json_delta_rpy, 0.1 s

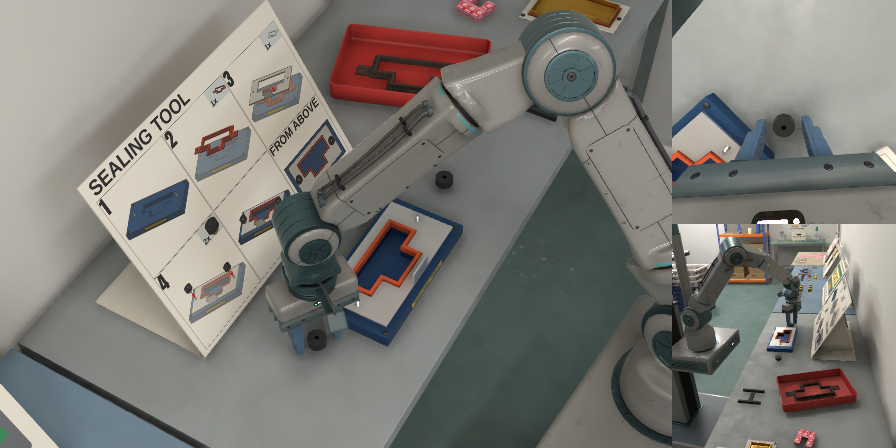R 480 235 23, -1 0 -100, 45 89 0, 44. Base. Camera -48 834 1194, 41 -50 -76, -80 -60 -3

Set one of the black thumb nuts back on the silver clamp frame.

{"arm": {"grip": 0.19}}
